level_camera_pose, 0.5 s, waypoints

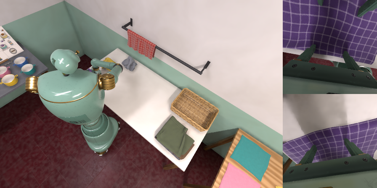R -425 1263 959, -11 99 -12, 77 1 -64, 90. L -506 1265 866, 10 99 12, 77 0 -64, 90. Base. Camera 1288, 5 86 51, 100 -6 0
R394816490489599488577501436090 L374816466510599512577500436090 B500500500

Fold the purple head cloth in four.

R394818490489599488577501436090 L373818467510599512577500436090
